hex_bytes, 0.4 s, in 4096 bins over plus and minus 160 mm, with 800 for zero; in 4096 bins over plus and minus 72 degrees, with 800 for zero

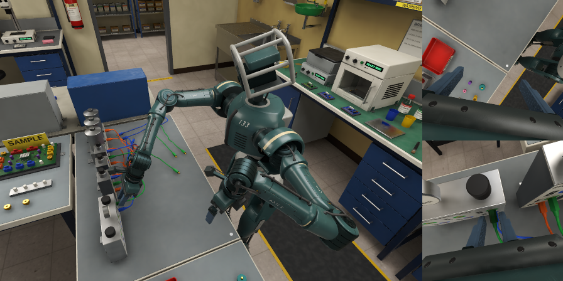R -345 831 634, -47 86 -21, -40 0 91, 27. L 58 648 470, -18 97 19, 71 -1 70, 110. Base. Camera 940, 2 62 78, 100 -3 0

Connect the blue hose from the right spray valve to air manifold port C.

6F7807461800800800C1A800800800800800800000800800800
